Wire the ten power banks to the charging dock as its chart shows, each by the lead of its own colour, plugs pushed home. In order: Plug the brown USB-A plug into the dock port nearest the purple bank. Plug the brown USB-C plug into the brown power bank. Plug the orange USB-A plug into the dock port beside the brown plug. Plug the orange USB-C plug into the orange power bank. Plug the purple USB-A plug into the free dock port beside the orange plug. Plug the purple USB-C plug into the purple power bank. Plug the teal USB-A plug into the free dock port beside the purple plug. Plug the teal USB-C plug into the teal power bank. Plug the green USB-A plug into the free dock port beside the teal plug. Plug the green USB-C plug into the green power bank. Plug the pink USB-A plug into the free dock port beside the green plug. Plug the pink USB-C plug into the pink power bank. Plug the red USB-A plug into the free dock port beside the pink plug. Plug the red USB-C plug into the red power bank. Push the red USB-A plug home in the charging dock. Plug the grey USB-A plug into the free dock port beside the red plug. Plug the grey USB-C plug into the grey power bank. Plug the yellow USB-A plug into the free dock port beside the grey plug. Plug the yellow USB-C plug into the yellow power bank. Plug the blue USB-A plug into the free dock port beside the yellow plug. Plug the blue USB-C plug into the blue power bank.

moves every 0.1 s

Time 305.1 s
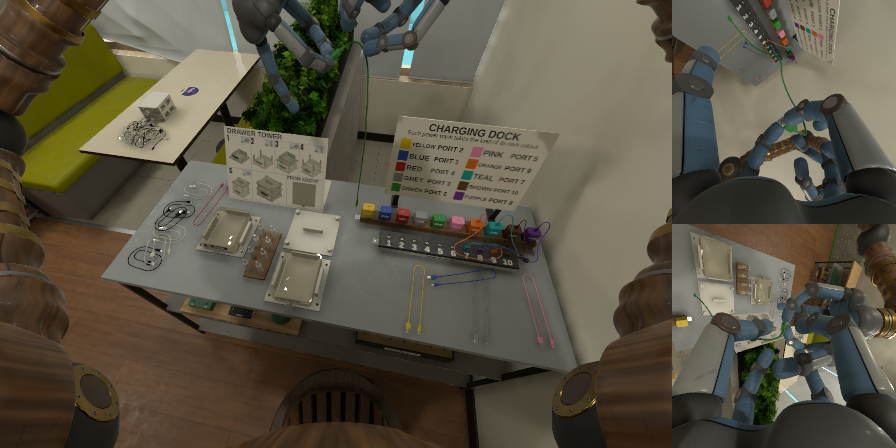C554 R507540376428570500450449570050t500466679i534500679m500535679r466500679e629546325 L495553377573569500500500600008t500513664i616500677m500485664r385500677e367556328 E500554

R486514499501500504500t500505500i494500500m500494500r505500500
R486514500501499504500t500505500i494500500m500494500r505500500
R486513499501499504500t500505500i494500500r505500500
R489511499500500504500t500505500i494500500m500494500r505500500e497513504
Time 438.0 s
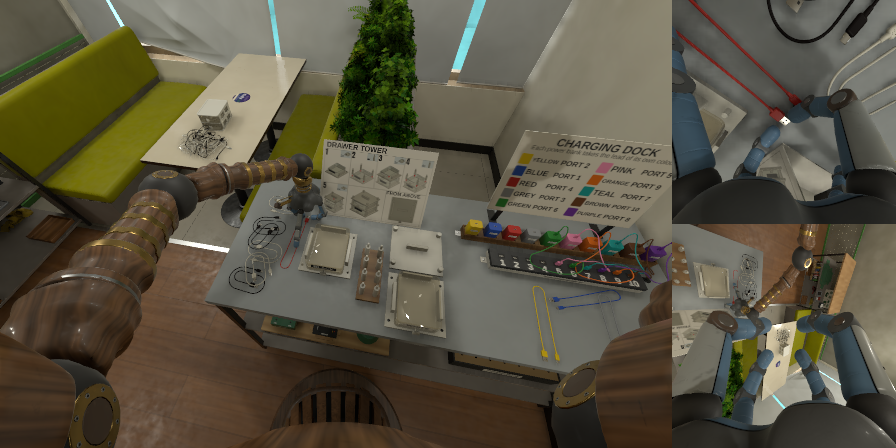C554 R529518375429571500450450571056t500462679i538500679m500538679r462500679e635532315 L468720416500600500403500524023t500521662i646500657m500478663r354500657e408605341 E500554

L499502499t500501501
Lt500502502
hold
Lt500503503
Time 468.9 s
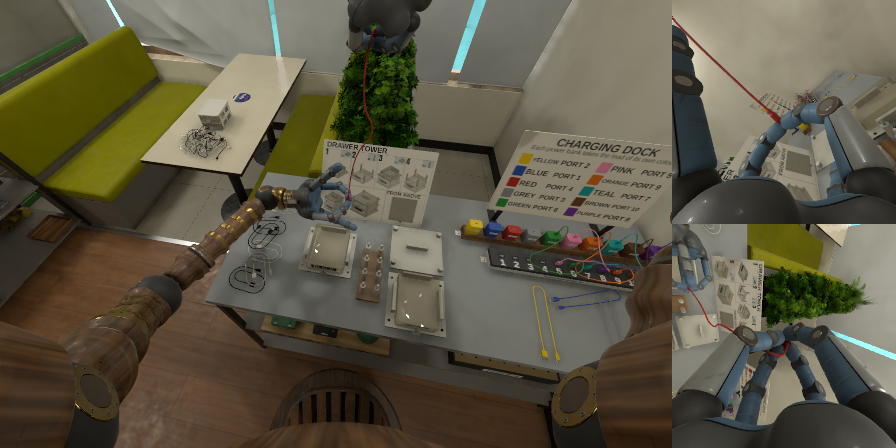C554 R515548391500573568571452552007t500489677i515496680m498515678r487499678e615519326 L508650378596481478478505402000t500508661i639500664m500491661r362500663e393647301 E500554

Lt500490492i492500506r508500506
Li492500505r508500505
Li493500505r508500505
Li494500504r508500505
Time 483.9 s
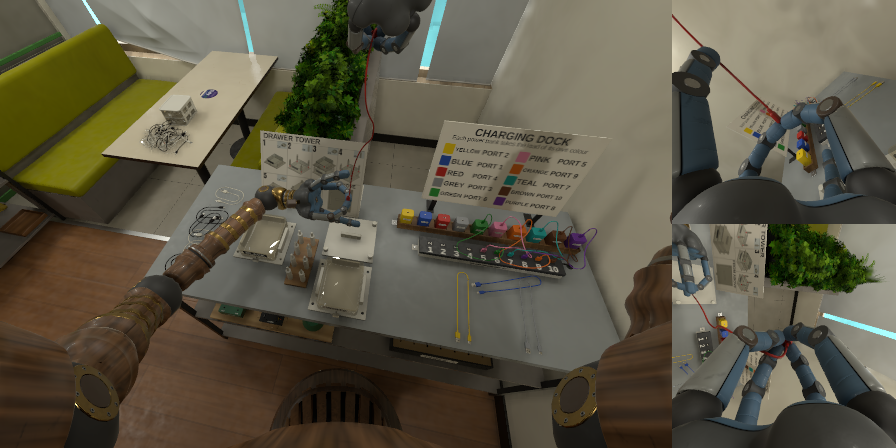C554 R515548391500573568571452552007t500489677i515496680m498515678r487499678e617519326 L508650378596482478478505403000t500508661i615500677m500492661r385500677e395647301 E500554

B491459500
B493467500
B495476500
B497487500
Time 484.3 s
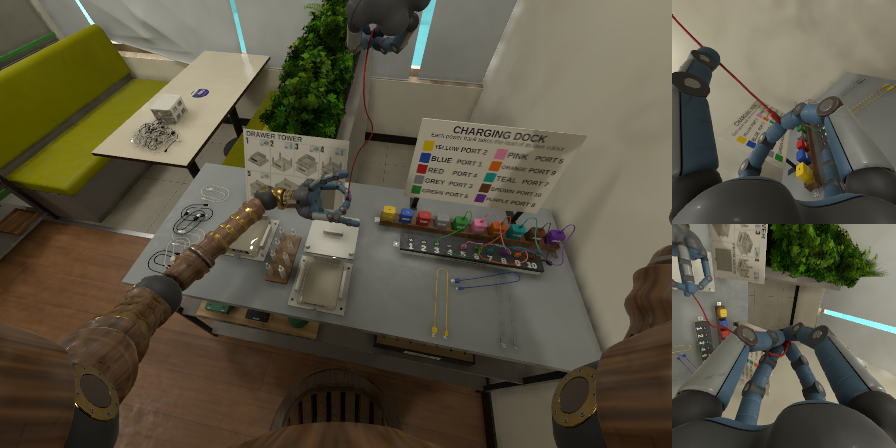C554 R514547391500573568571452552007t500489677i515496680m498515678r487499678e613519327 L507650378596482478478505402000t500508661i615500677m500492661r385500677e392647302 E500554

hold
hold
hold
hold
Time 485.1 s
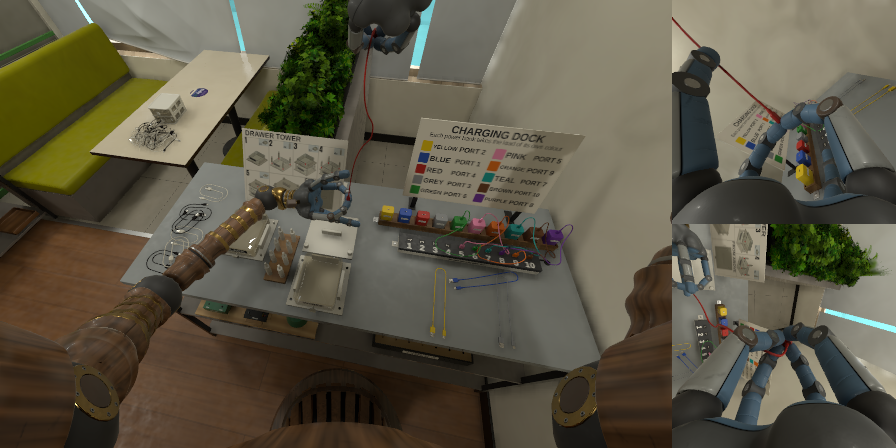C554 R515547391500573568571452552007t500489677i515496680m498515678r487499678e614519326 L508650378596482478478505403000t500508661i615500677m500492662r385500677e393647302 E500554

hold
hold
hold
hold
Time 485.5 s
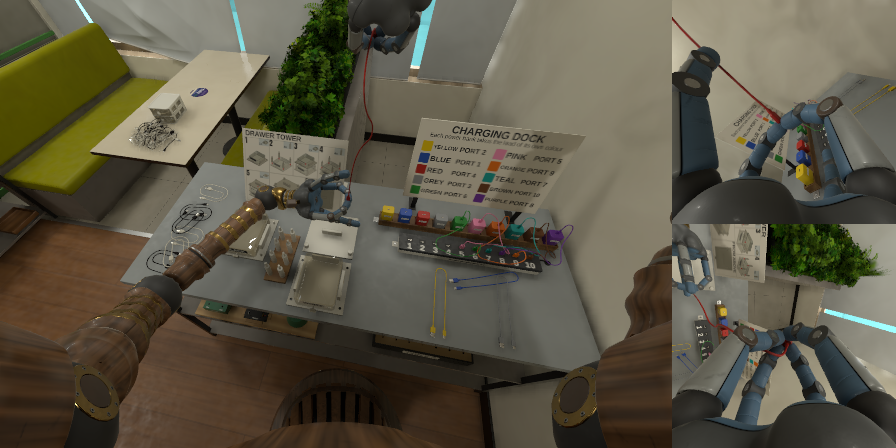C554 R515548391500573568571452552007t500489677i515496680m498515678r487499678e615519326 L508650378596481478478505402000t500508661i615500677m499492662r385500677e393647301 E500554

hold
hold
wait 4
R508504495498496498500
R517511491496492496500 L501499498
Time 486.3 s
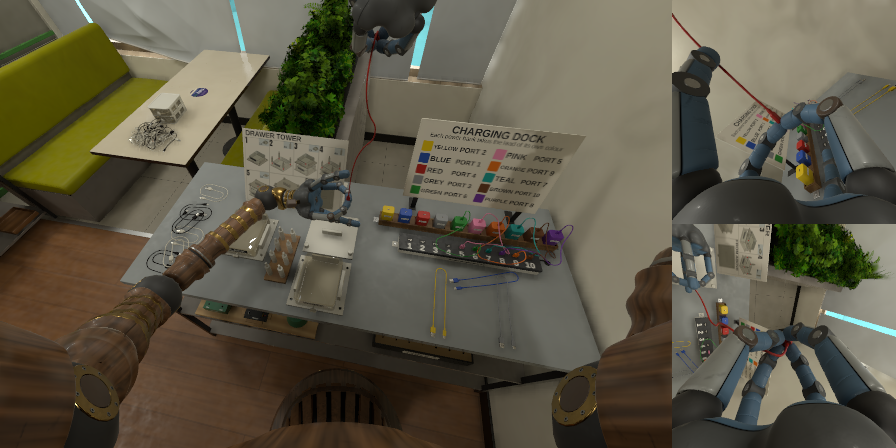C554 R517549390499575566568452555007t500489677i515496680m498515678r487499678e617520326 L508650378596481478478505402000t500508661i615500677m499492662r385500677e393647301 E500554

R530520487494486493500 L507499496500500501500
R540529484491482490500e539527481 L514499494500499502500
R546536483490480489500e541530477 L524499490500498503500
R546539483490481489500e538532477 L533499486500497503500m501517486
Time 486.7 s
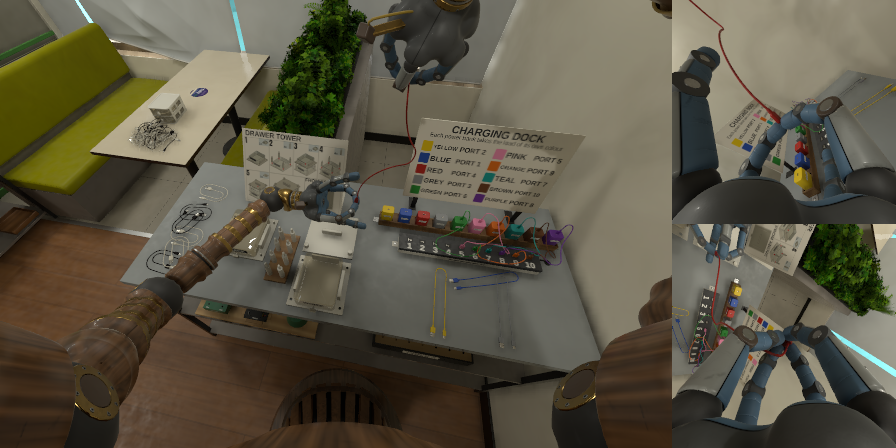C554 R534563383494583556542452577007t500489677i515497680m498515678r487499678e632530317 L516651375597484480480504402000t500508661i615500677m499492662r385500677e393648301 E500554

R543542485490483490500e532532478 L538498484500497504500
R540546487489485490500e527531480 L539499483499497505500
R538548489490486490500e522530482 L538498483499497505500
R537550490490488491500e518527483 L539499483500496504500
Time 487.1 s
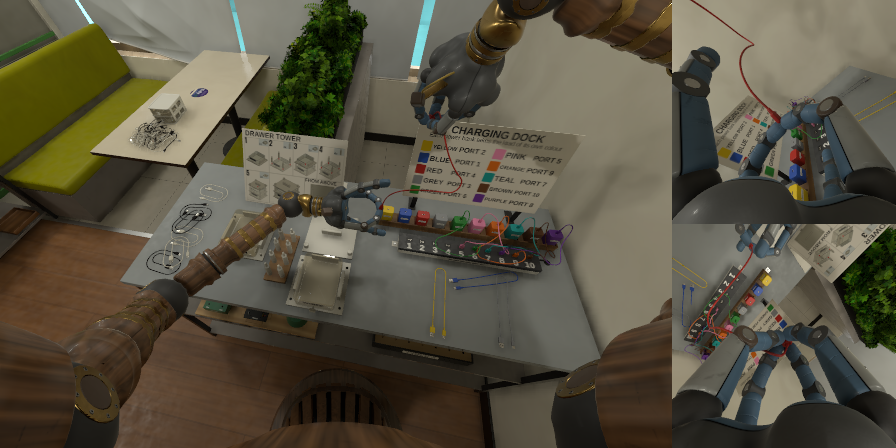C554 R551584378495591542516460590007t500489677i515497680m498515678r487499678e645544307 L533650369598491484484502401000t500508661i615500677m500492662r385500677e396650300 E500554

R536551491490490491500 L539499484500496504500
R535552493491491492500 L539498483499497505500e509498509
R533554494491492493500 L537498484499497505500e508495512
R532555495491494494500 L535499485500496504500e508495512
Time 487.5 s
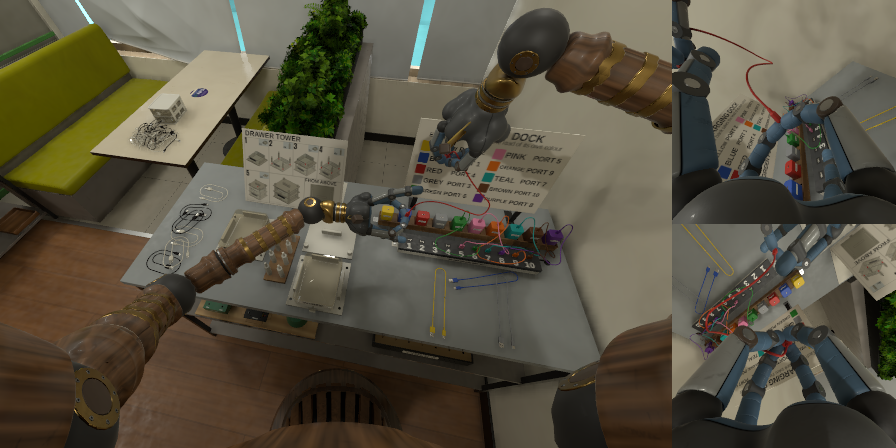C554 R567609375500596528500472596007t500489677i515497680m498515678r487499678e652556299 L550651362599498488488500401000t500508661i615500677m500492662r385500677e399649304 E500554

R530555496491495495500 L526499489500497503500
R529555497492496495500e505523492 L516499492500498502500
R528556498492497496500e502522494 L506499496
R527555499492498497500e501524495 Le503498501
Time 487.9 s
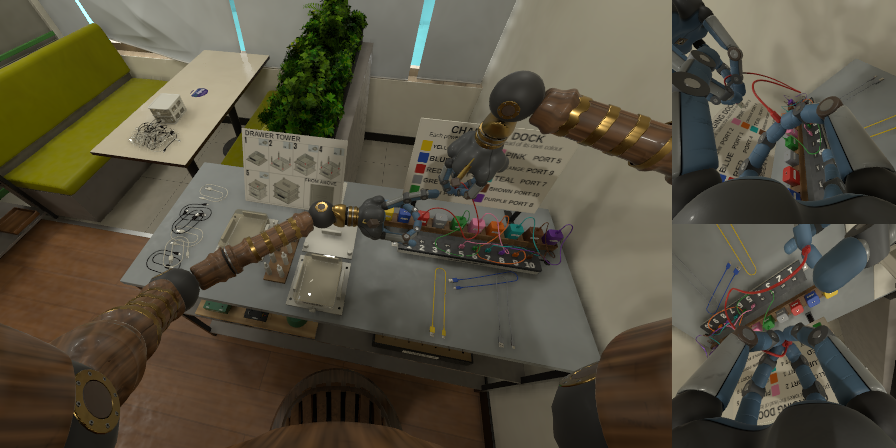C554 R581635374505599515493485599007t500489677i515497680m498515678r487499678e655568294 L557651360600500491491500400000t500508661i615500677m500492662r385500677e401649306 E500554

R526556500492499497500e499524499
R525558500492499498500e497526501
R525556502493500499500e497526499
R524557502493501499500e495525502
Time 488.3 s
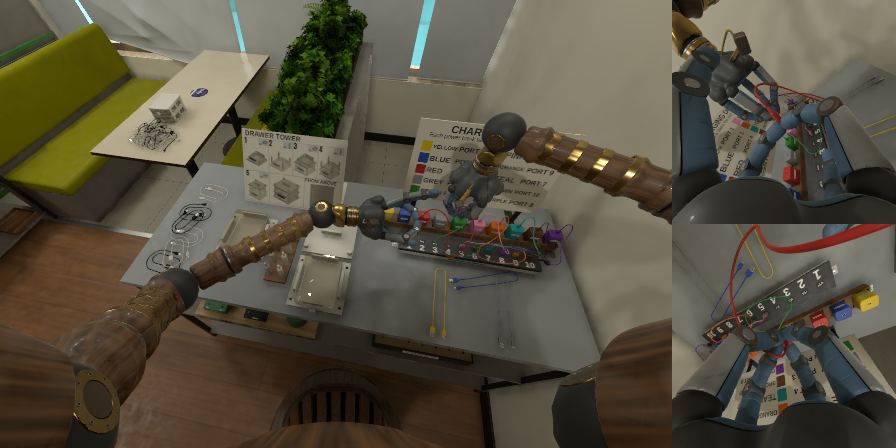C554 R593660375506600503492498600007t500489677i515497680m498515678r487499678e655578293 L557651360600500491491500400000t500508661i615500677m500492662r385500677e401648306 E500554

R523557502493501499500
R520554502494501500500
R514548501496501500500e492524504
R508541500498501499500e492520505
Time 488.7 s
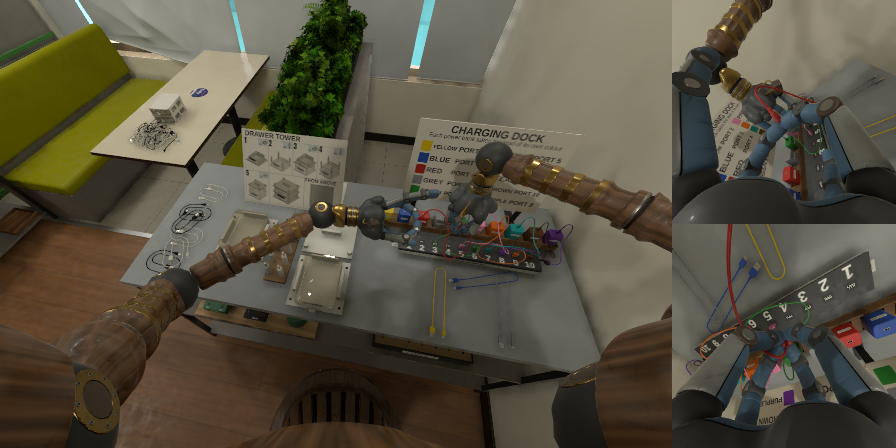C554 R601683375506600493493507599007t500489677i515497680m498515678r487499678e652589294 L557651360600500491491500400000t500508661i615500677m500492662r385500677e401648306 E500554

R503534500e492519504
R499529499e493516503
R499520499
R499513499
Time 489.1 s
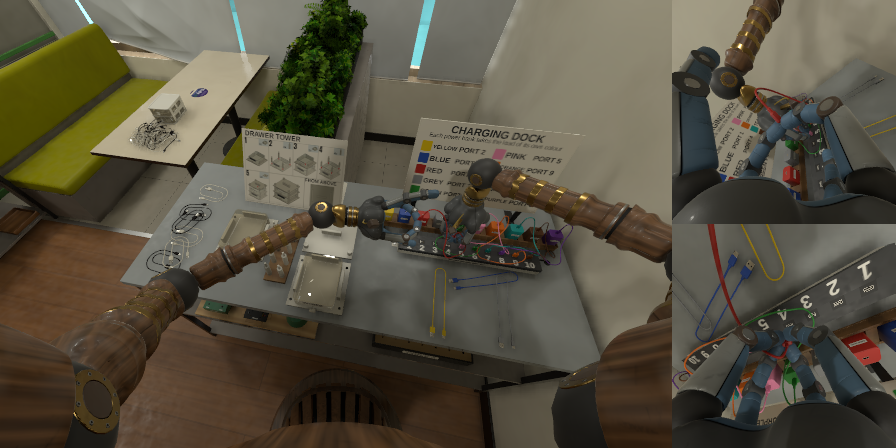C554 R601695376507600493493507599007t500489677i515497680m498515678r487499678e650596294 L557651360600500491491500400000t500508661i615500677m500492662r385500677e401648306 E500554

R499505499
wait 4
R499499499
hold
hold
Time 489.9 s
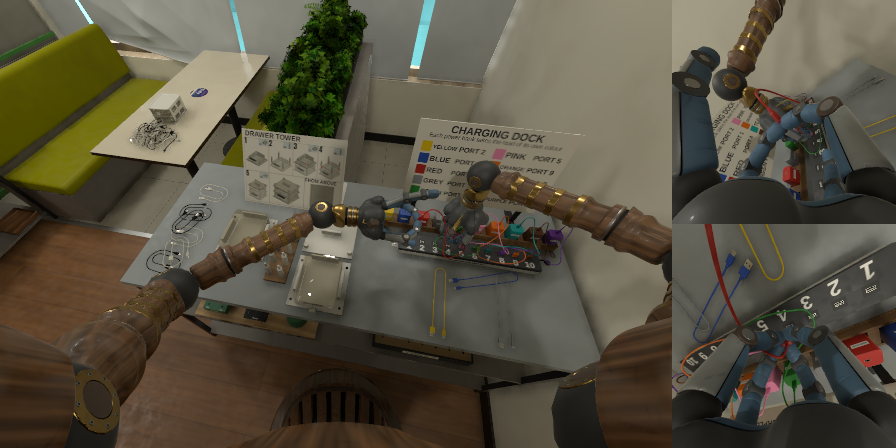C554 R601696376507600494493507600007t500489677i515497680m498515678r487499678e649597294 L557651360600500491491500400000t500508661i615500677m500492662r385500677e401648306 E500554

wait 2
R498498499 L498498499
hold
Lm499517485
hold
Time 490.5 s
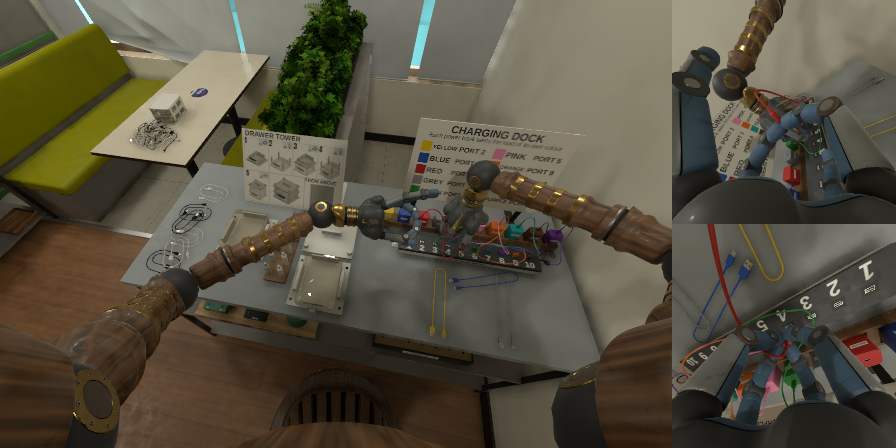C554 R601696376507600494493507600007t500489677i515497680m498515678r487499678e649597294 L557650360600500491491500400000t500508661i615500677m500492662r385500677e401648306 E500554

hold
hold
hold
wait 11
R499498499500496500500
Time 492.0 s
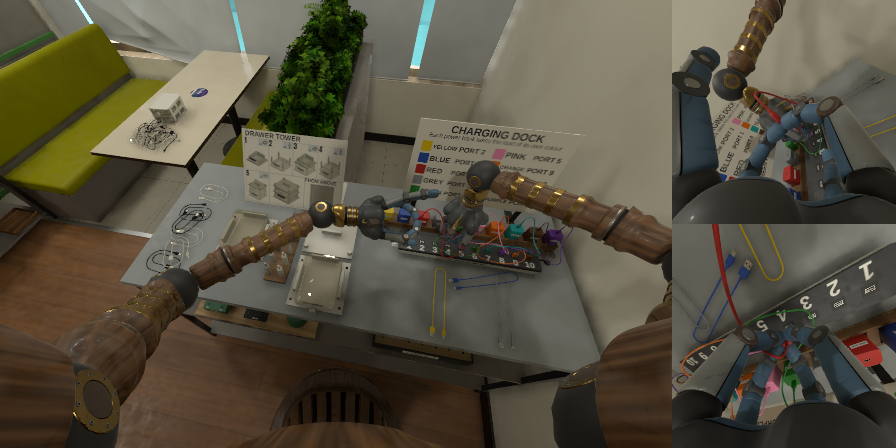C554 R601696376507600494493507600007t500489677i515497680m498515678r487499678e649597294 L557650360600500491491500400000t500508661i615500677m499492661r385500677e401648306 E500554

R499498500500492500500
R499497500500487500500
R499497499500482500500
R499496499500479500500e501490504
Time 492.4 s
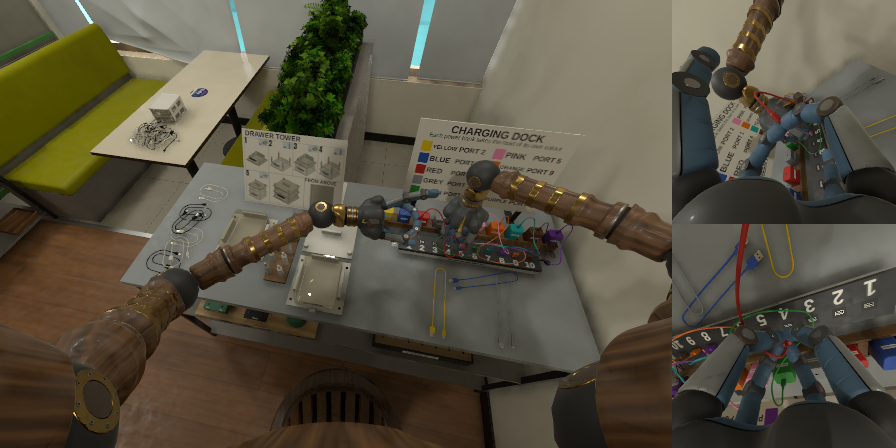C554 R601695376508600495474507596007t500489677i515497680m498515678r487499678e650595295 L557650360600500491491500400000t500508661i615500677m499492661r385500677e401648306 E500554

R500496499500478500500e501489504
R500496499500477500500e501491503
R500497499500477500500e501492503 Lm501517486
R499497499500479500500
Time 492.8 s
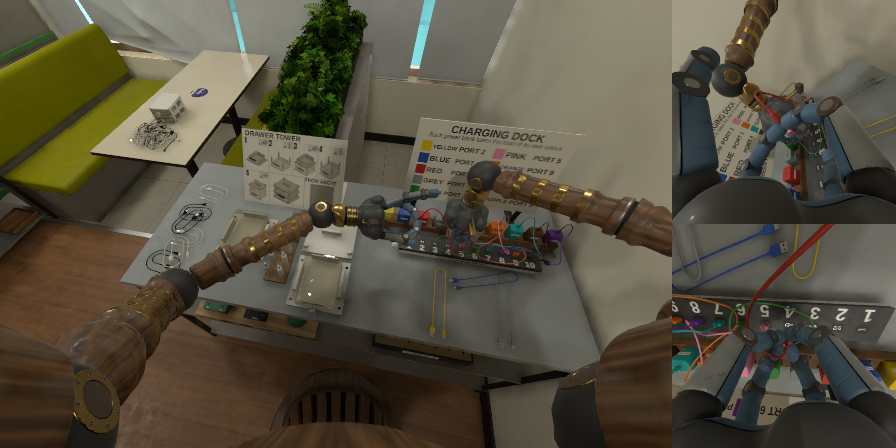C554 R602694376509600498443507582007t500489677i515497680m498515678r487499678e651590295 L557650360600500491491500400000t500508661i615500677m499492661r385500677e401648306 E500554

R499496499500480500500
R499497499501485500500
R499498499501490500500
hold
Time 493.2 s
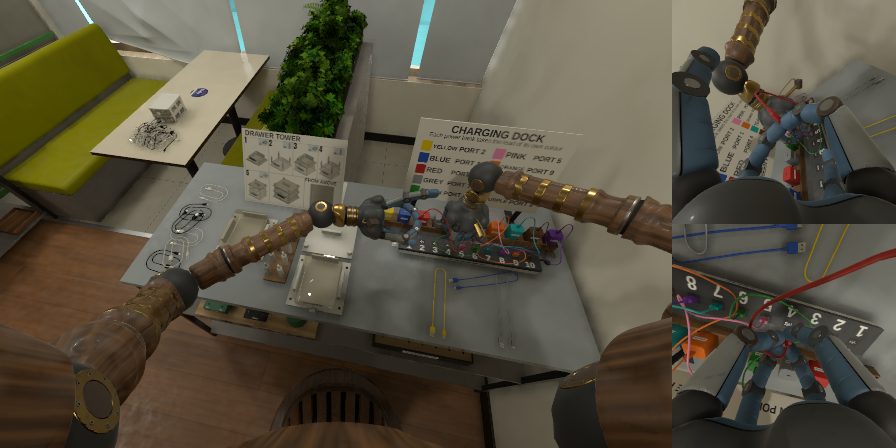C554 R602693376509600501425507565007t500489677i515497680m498515678r487499678e652588295 L557650360600500491491500400000t500508661i615500677m500492661r385500677e401648307 E500554

hold
hold
hold
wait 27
R499500499499505500500t500501499i489503494m502492496r507501496
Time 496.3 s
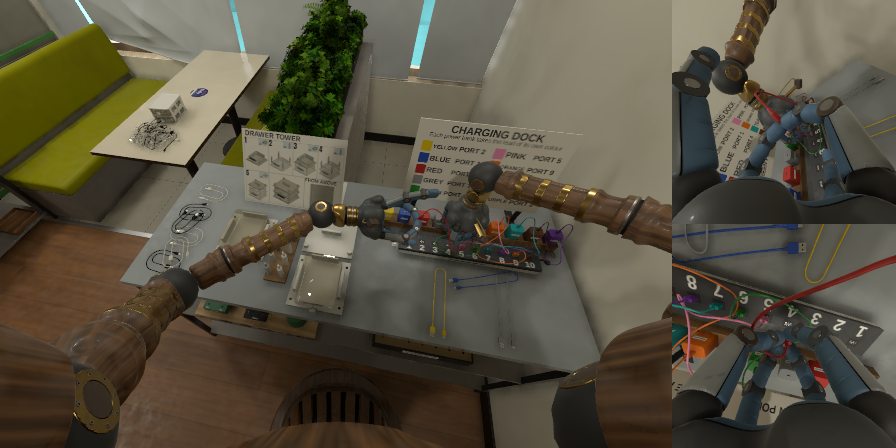C554 R602693376509600500426507566007t500489677i515497680m498515678r487499678e652588295 L557650360600500491491500400000t500508661i615500677m500492661r385500677e401648306 E500554

R499501499499511500500t500505498i484503492m502487494r511501494
R499502500499517500500t500506496i482503490m502485492r513501492e495506505
R499502500499521500500r513501492
R499503499499523500500t500505497r512502493
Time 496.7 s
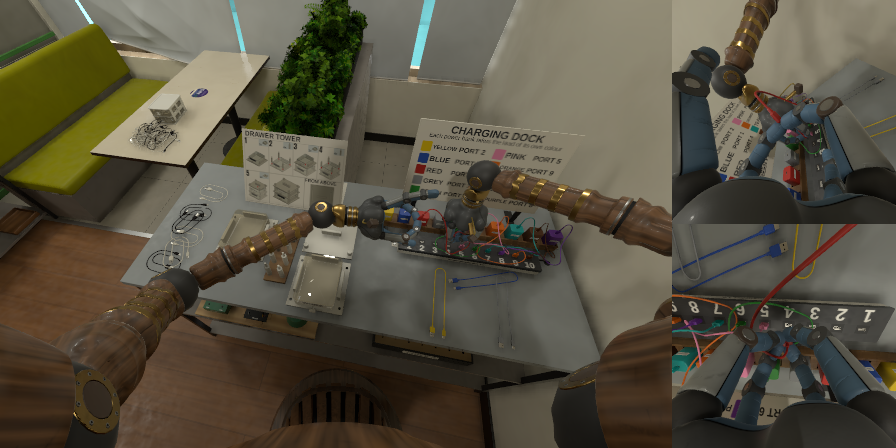C554 R602695376508600496446508584004t500490676i513497679m497514678r489498677e650591296 L557651360600500491491500400000t500508661i615500677m500492661r385500677e401648306 E500554

R499504499498523500500
R499503499498523501500e495510504
R499502500499522500500
R499502499499519500500
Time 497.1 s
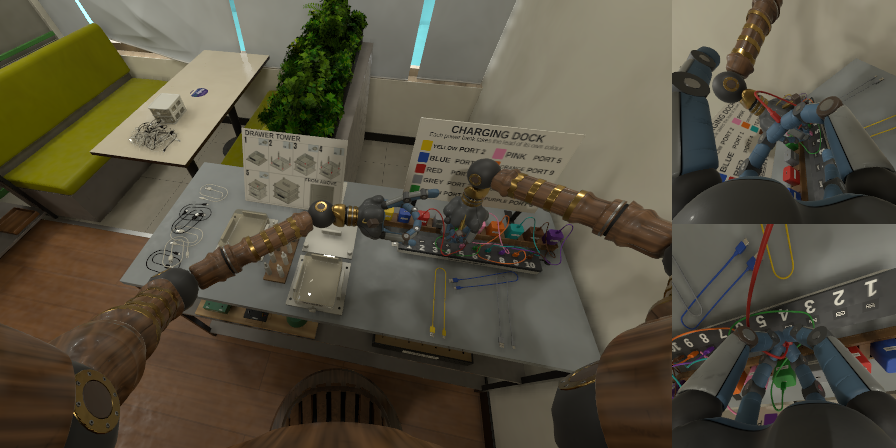C554 R601696376505599491478510597005t500490676i513497679m497514678r488499677e649595296 L557650360600500491491500400000t500508661i615500677m500492661r385500677e400648306 E500554

R499503499499514501500
R501506500497507503500
R501509501496502506500
R501512501495500508500t500503499i487503494m503490495r508501496
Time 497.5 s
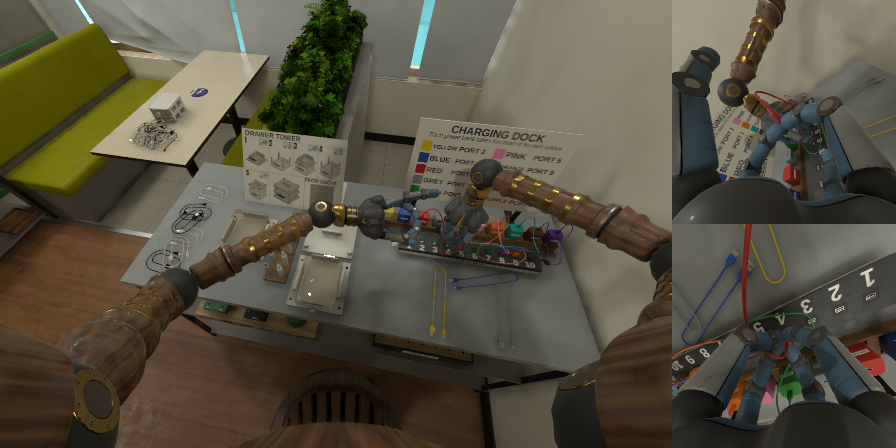C554 R602700377498599486487514598005t500490676i513497679m497514678r488499678e647599296 L557650360600500491491500400000t500508661i615500677m500492661r385500677e401648307 E500554

R502513500495500508500
R501509500i487503493
R499505499r510501495
R500501500500499500500 L498499498
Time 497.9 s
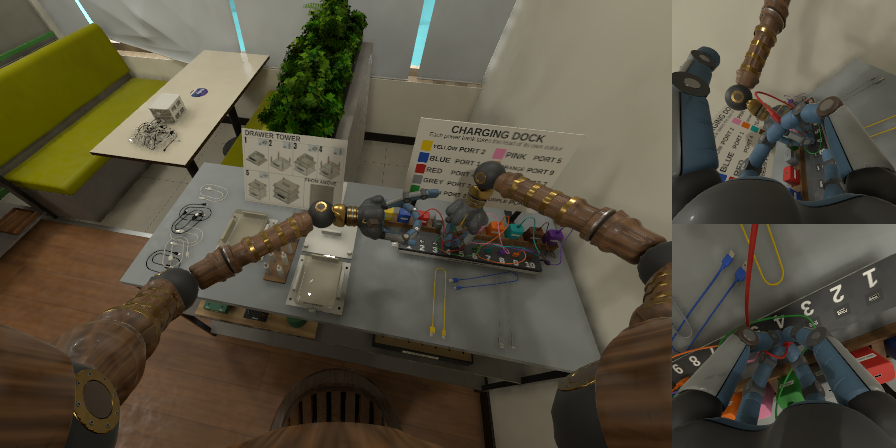C554 R602704377492598482485517597005t500490677i513497680m497514679r488499678e645603297 L557650360600500491491500400000t500508661i615500677m500492661r385500677e400648306 E500554

R501501500t500505497i485503492m503487493r511501494
R501501500501500498500t500506497i484503491m503486493r512501493e498497505
R501501500502500497500t500507496i482503490m502485492r514501492
R500501498504500496500
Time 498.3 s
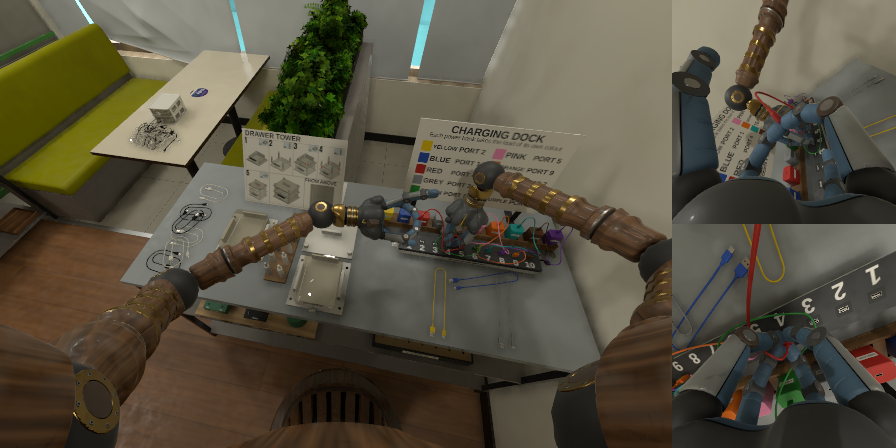C554 R603704378494598484485515598004t500490677i513497680m497514679r488499678e646602297 L557650360600500491491500400000t500508661i615500677m500492661r385500677e401648306 E500554

R498502495505501494500
R496502494505500493500
R495503495504500494500
R496504495504500496500
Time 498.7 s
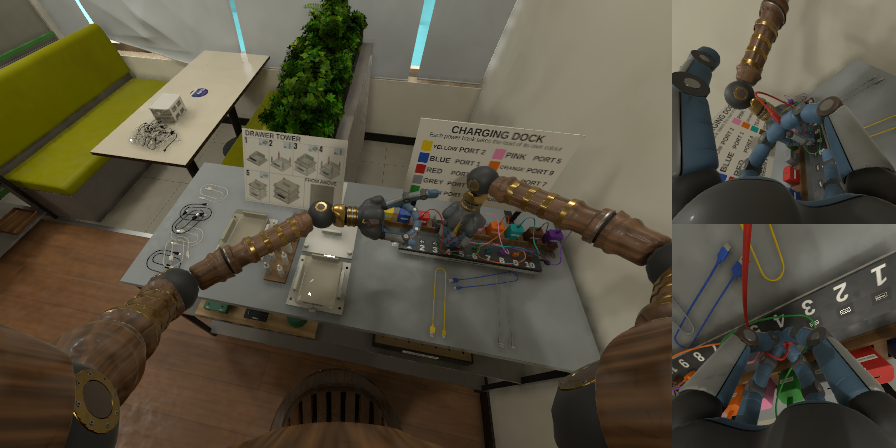C554 R602704377502600491487510599004t500490677i513497680m497514679r488499678e647601296 L557650360600500491491500400000t500508661i615500677m500492661r385500677e401648307 E500554

R496505495503500497500m503485491
hold
R498504497500500499500
hold
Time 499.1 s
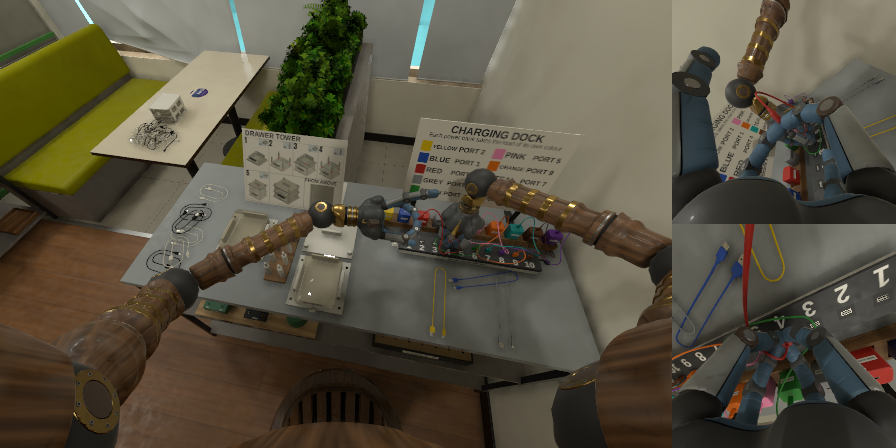C554 R602704377505600493487508599004t500490677i513497679m497513678r488499678e648601295 L557650360600500491491500400000t500508661i615500677m500492661r385500677e401648307 E500554

hold
R498502498501500501500
R499498497501499501500
R499493497501498501500
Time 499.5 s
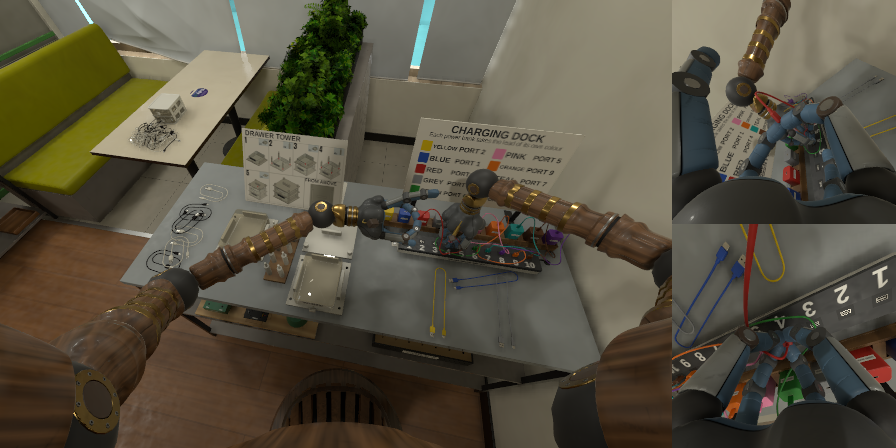C554 R602703376504600494486507599004t500490677i513497680m497514678r488499678e648601294 L557650360600500491491500400000t500508661i615500677m500492661r385500677e401648307 E500554

R499487498502497501500
R499486499501491501500t500504498i487503493m503489495r509501495e504489500
R499489499500484501500e502488504
R499492500500480500500i486503492m503488494r510501494e500489506
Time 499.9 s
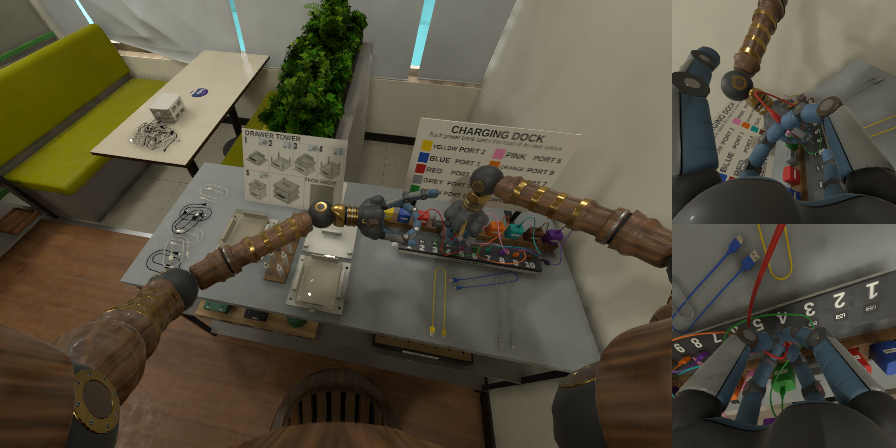C554 R601699376503600496473505596005t500489677i513497680m498514679r488499678e650597293 L556650360600500491491500400000t500508661i615500677m500492661r385500677e400648306 E500554

R500494500500478500500t500506497i484503491m502487493r512501493e500490506
R500494500500477500500t500507496i483503490m502485491r513501492
R500495499500477500500i482503490r514501492
R500494499500477500500m503484491
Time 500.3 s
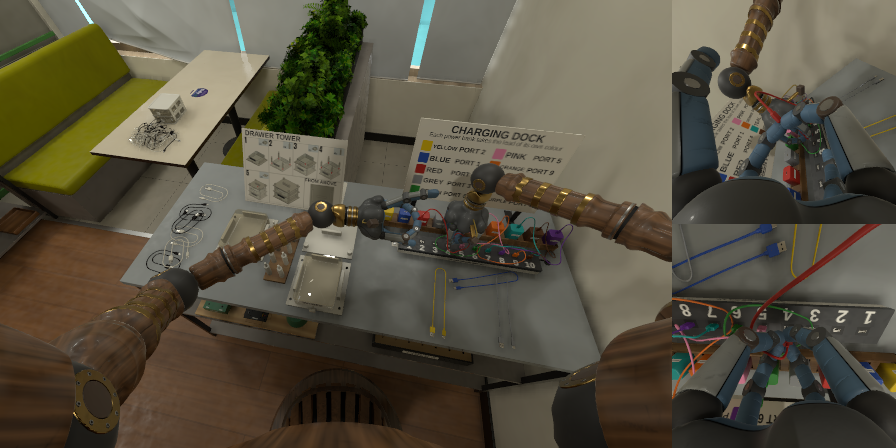C554 R602697376504600497442505581004t500490677i513497680m497514679r488499678e651592294 L557650360600500491491500400000t500508661i615500677m500492661r385500677e400648306 E500554

R499494499500478500500
R499495500500482500500
R500497500500486500500e499493505
R500498499500492500500
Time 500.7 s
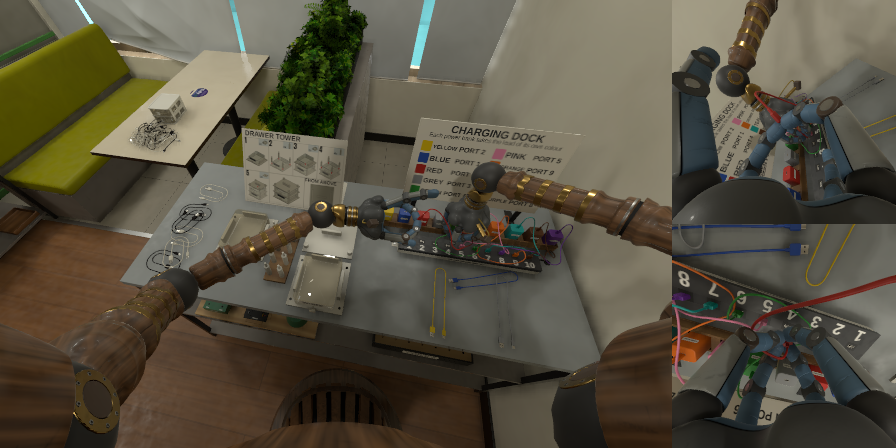C554 R602696377505600498421505561004t500490677i513497680m497514679r488499678e651589295 L556650360600500491491500400000t500508661i615500677m500492661r385500677e401648306 E500554

R499498499
Rt500505497i484503491m503487493r512501493
Rt500504498i487503493m503489494r510501495
hold
Lm499516487
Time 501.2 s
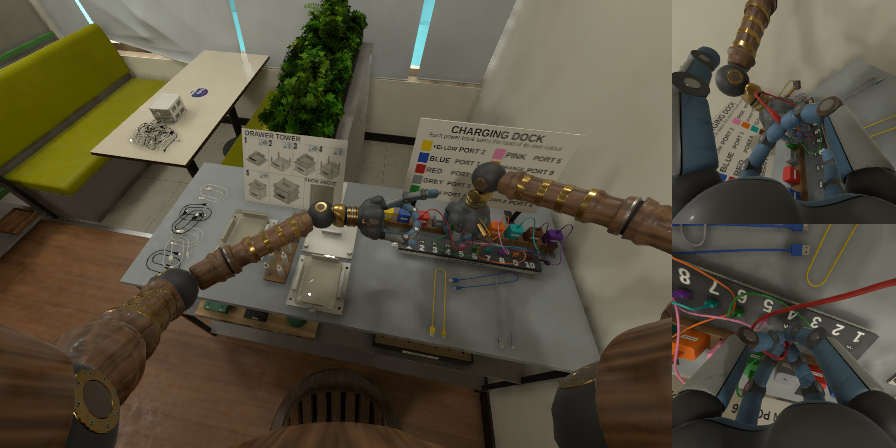C554 R602695377505600498420505560005t500489677i513497680m497514679r488499678e651588295 L557650360600500491491500400000t500508661i615500677m500492661r385500677e400648306 E500554

hold
Ri486503492
hold
hold
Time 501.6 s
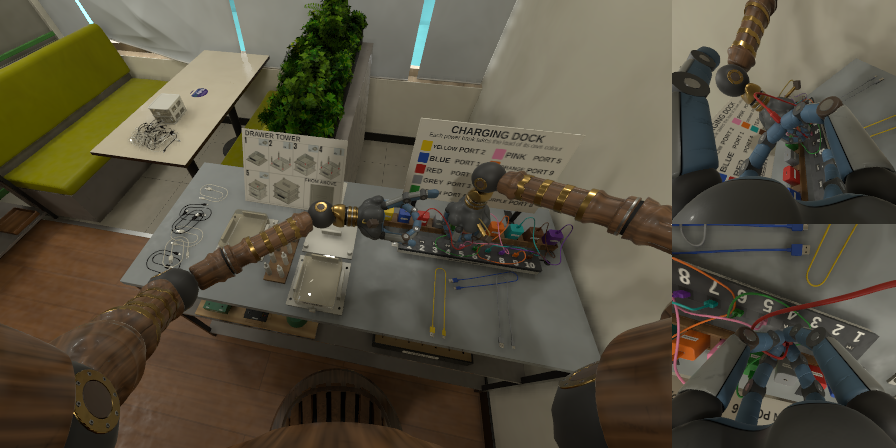C554 R602696377505600498420505560005t500489677i513497680m498514679r488499678e651589295 L556650360600500491491500400000t500508661i615500677m499492661r385500677e401648306 E500554

R499499499501505499500
R499500499501510499500
R499500499501515500500t500505497i485503492m502488494r511501494
R499500499501519500500t500506497i484503491m502486493r512501493
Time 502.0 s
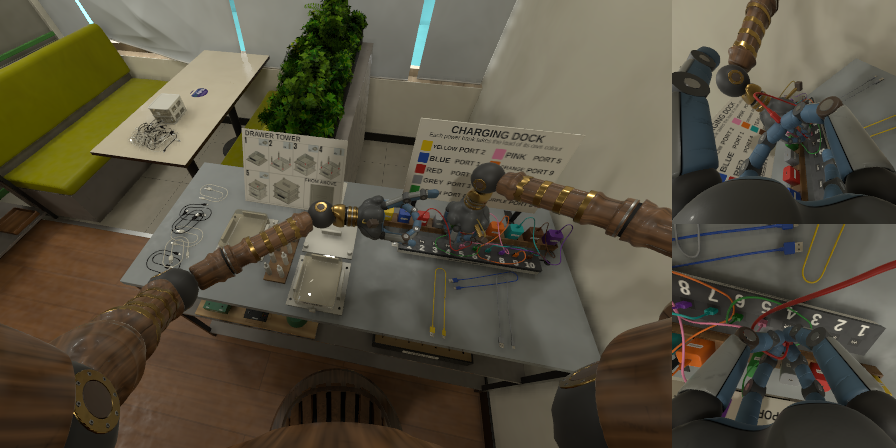C554 R602696377505600498427505568005t500489677i513497680m498514679r488499678e651590294 L557650360600500491491500400000t500508661i615500677m499492661r385500677e401648306 E500554

R499501499502521499500t500507496i482503490m503485492r514501492
R498501498502521499500t500508496m503484491e497508501
R498501498501521499500i481503489r515501491
R499501499501521499500
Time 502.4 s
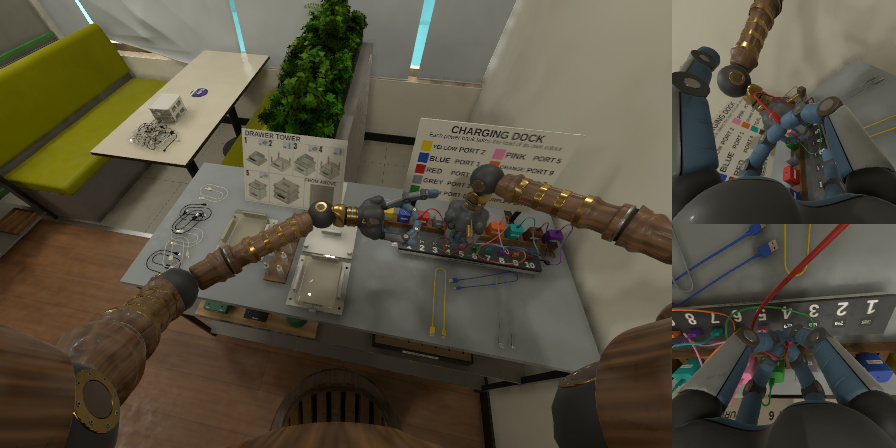C554 R602697376506600499452504588004t500490677i513497680m497514679r488499678e651594293 L556650360600500491491500400000t500508661i615500677m499492661r385500677e400648306 E500554

R499501499501517499500
R499500499501512500500
R499504500498506503500
R500509500496501506500e495507505
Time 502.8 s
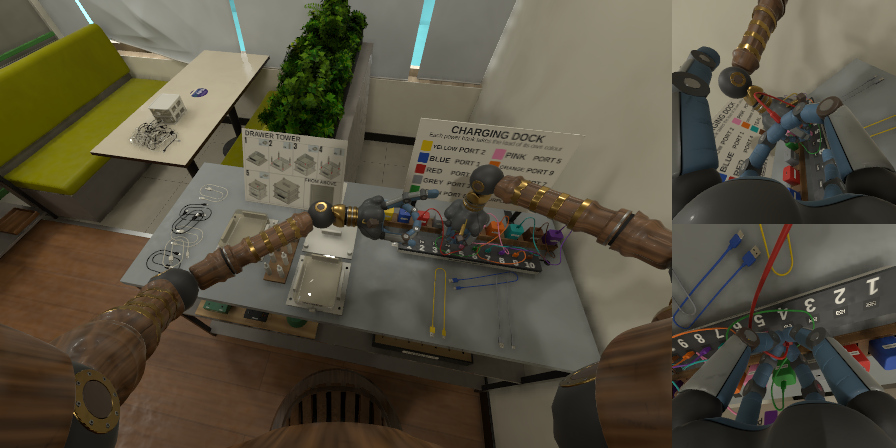C554 R602698376505600498473503596004t500490678i513497680m497514679r488499678e650597292 L557650360600500491491500400000t500508661i615500677m499492661r385500677e401648306 E500554

R501513501495499508500t500504497i486503492m503488493r510501494e494508505
R502513501495499507500
R501509500497500504500
R500505499
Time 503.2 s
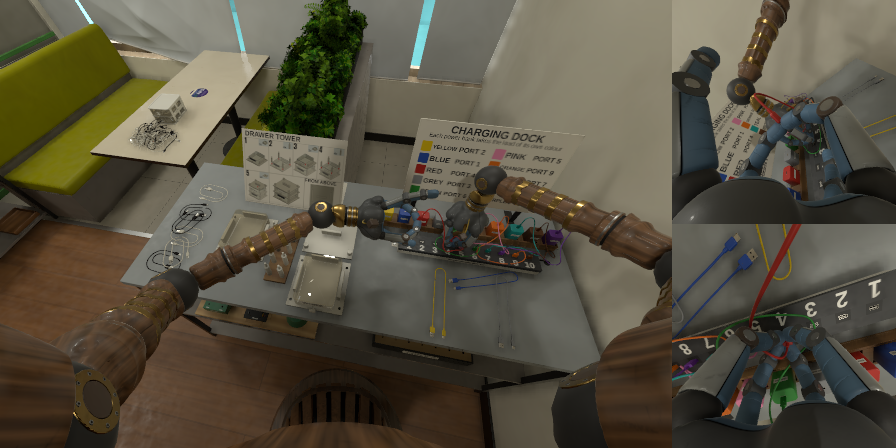C554 R602704377494599490473508596005t500489677i513497680m497514679r488499678e648601293 L556651360600500491491500400000t500508661i615500677m499492661r385500677e400648306 E500554

R500501499m503488494 Lm501516487
R501500500t500506497i485503492r511501494
R502501500501500499500t500505497i486503492
R501500500502500498500t500506497i485503492m502487493
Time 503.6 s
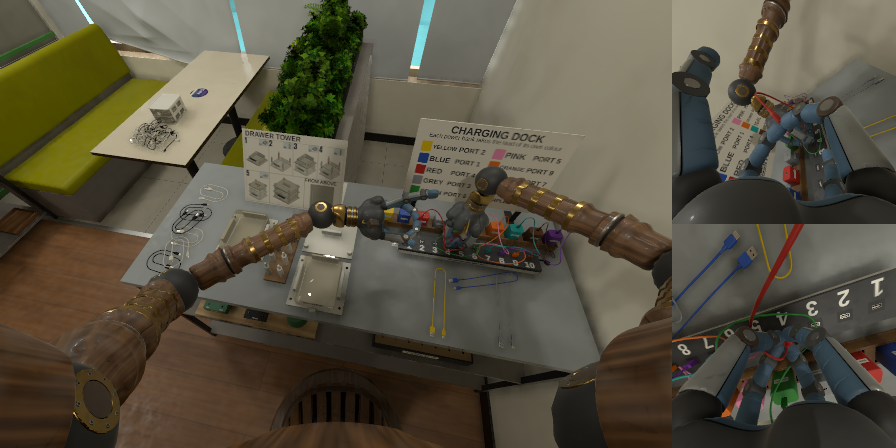C554 R603704377495599491473507596005t500489677i513497680m498514679r488499678e648601293 L557651360600500491491500400000t500508661i615500677m500492661r385500677e401648306 E500554

R499501498504500496500i483503491m502486492r513501493
R497501497505501494500t500508496i482504490m502484491r514501492
R496501496505500494500i481504489r515501491
R495502495504500494500
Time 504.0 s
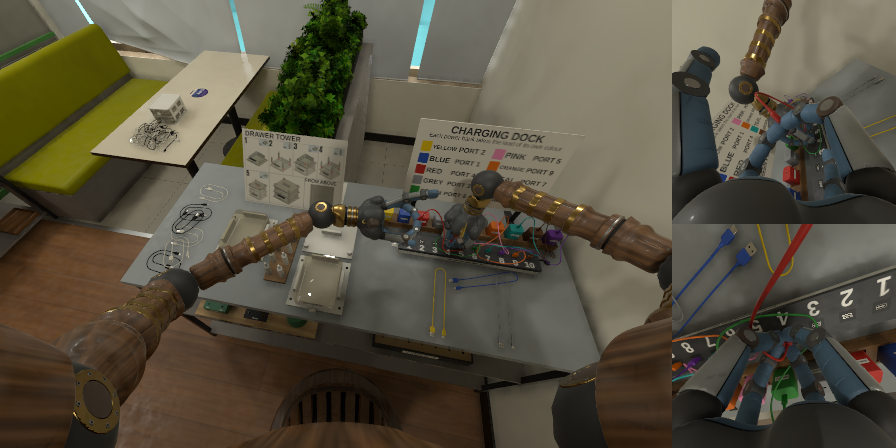C554 R603704377501600497473503596004t500490677i513497680m497514679r488499678e649600292 L557651360600500491491500400000t500508661i615500677m500492661r385500677e401648306 E500554

R495503496504500495500
R495504497503500497500m503484491
hold
R497504498500500499500
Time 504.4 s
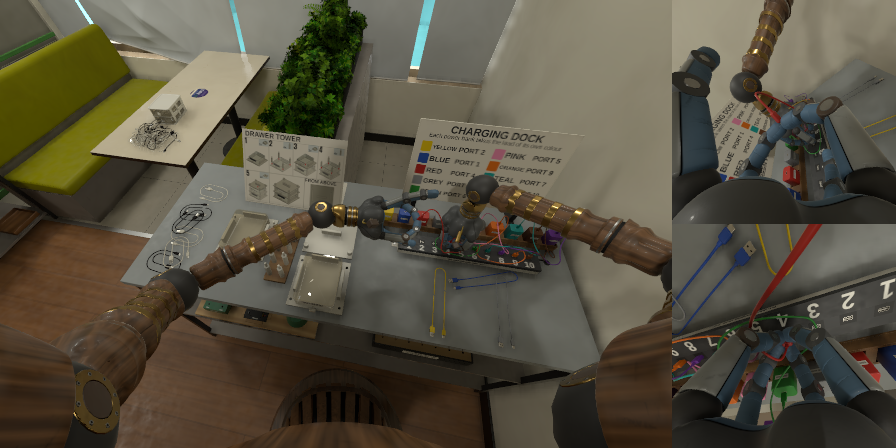C554 R602704377506600501474500597004t500490677i512497680m497513679r488499678e650600291 L557651360600500491491500400000t500508661i615500677m500492661r385500677e401648307 E500554

hold
hold
R498502499499500501500
R500500500498500502500
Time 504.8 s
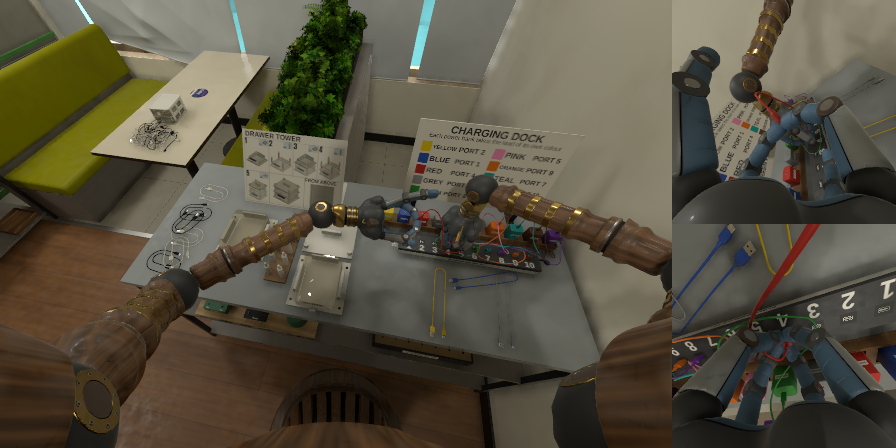C554 R602704377506600501474501597004t500490677i512497680m497513679r488499678e650600292 L557651360600500491491500400000t500508661i615500677m500492661r385500677e401648307 E500554

R502500499498500503500
R502500498
R500500498500499499500
R498500499500500496500
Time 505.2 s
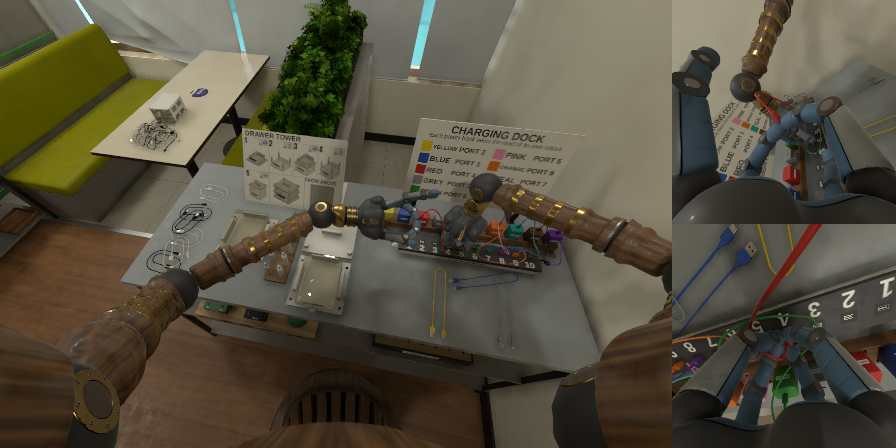C554 R603704376504600499474502596004t500490678i513497680m497514679r488499678e650600291 L557651360600500491491500400000t500508661i615500677m500492661r385500677e401648306 E500554

R497500499499500495500t500506496i484503491m503486492r513501493e494496514
R496501499499500495500t500505497i485503492m503488493r511501494
R497502500t500506497i484503491m503486493r513501493
R498503499t500507496i482503490m503485492r514501492
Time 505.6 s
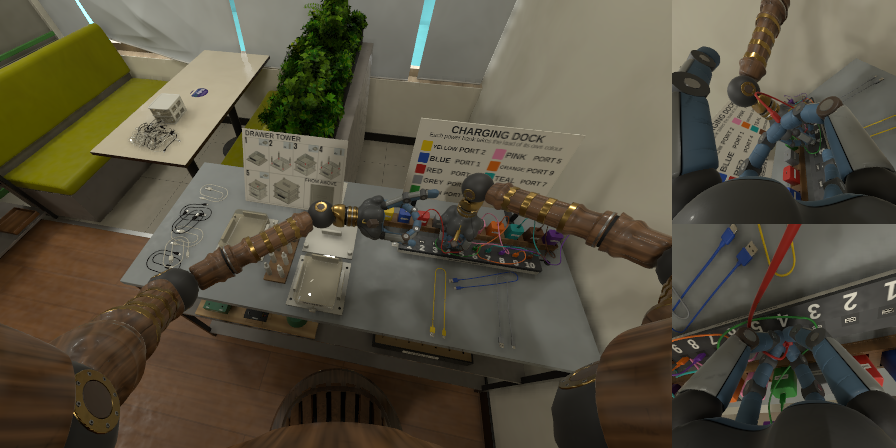C554 R602705376510600498474504596005t500490678i513497680m497514679r488499679e649599295 L557650360600500491491500400000t500508661i615500677m500492661r385500677e401648306 E500554

Rt500508495i481503489m503484491r515501491
hold
hold
hold
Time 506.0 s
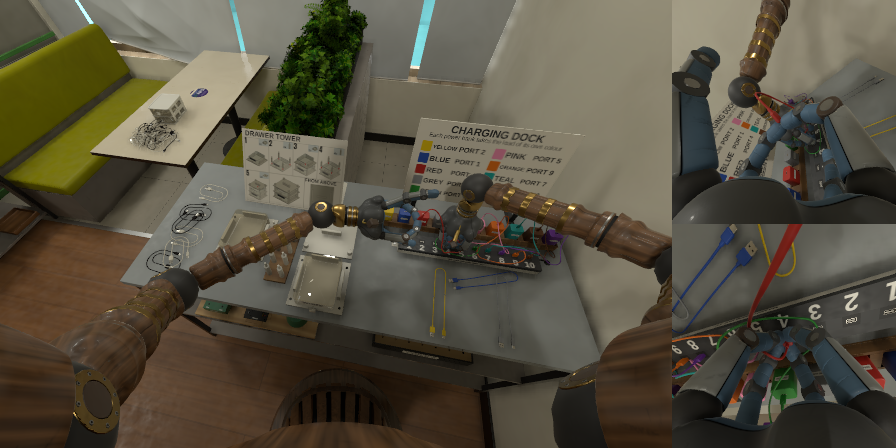C554 R602705376510600498474504596004t500490677i513497680m497514679r489499678e648599295 L557650360600500491491500400000t500508661i615500677m500492661r385500677e401648306 E500554

R499501499500497500500t500510494i478503487m503481489r518501489
R499501499500494501500i477503486m503480488
R499504498r519501488
R499507498
